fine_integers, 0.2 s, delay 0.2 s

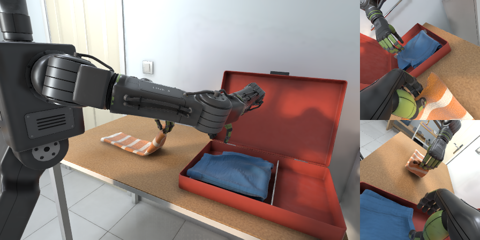R 550 -328 162, -1 0 -100, 3 100 0, 48, tips 15 16 124, 21 78 125, 4 79 125, -13 79 122, -27 81 110. L 500 -67 135, 0 -1 -100, -17 98 -1, 5, tips 16 -42 122, 21 -61 125, 3 -61 125, -13 -55 122, -28 -57 110. Base. Camera -167 -682 501, 75 58 -33, 62 -78 4
55016,-32834,16167,-496,-31307,-27,4788,1489,1565,12424,2127,7833,12522,367,7873,12509,-1270,7888,12166,-2702,8108,10958,49979,-6651,13523,-2754,31275,-167,456,1589,-4159,12168,2063,-6120,12547,328,-6111,12522,-1306,-5503,12179,-2804,-5654,10956,0,0,0

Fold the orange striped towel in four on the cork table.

55015,-32844,16168,-525,-31307,-18,4811,1501,1542,12424,2123,7870,12524,370,7879,12506,-1268,7907,12169,-2708,8123,10957,49666,-4024,15700,-2691,31245,-560,0,1797,-6161,11251,1968,-4468,11913,442,-5272,12191,-1295,-5515,12151,-2793,-5697,10958,1,-8,2
